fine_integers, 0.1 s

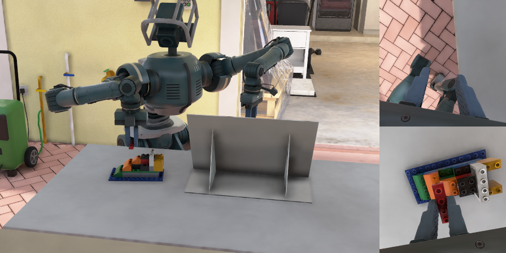R 326 -368 128, -1 0 -100, 60 80 -1, 15. L 388 138 129, -1 0 -100, 41 -91 0, 40. Base. Camera 1723 -1111 737, -77 55 -33, 58 82 1
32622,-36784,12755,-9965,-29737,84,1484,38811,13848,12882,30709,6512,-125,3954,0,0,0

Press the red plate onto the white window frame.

35160,-32963,12288,-9784,-29862,-39,0,38818,13854,12880,30701,6510,-135,3954,5,0,2
